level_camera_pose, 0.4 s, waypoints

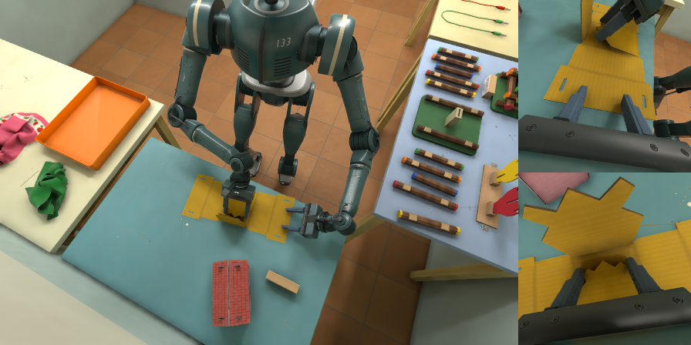R -112 923 254, -16 80 -58, -96 0 27, 68. L 78 928 231, -81 55 22, 27 1 96, 55. Base. Camera 945, -3 91 41, 100 3 0
R472731314484580442404500527068 L520732308419555522527501596055 B500500500

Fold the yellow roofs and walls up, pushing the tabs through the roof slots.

R473723317483577439404500527065 L520734308420556522527501596055
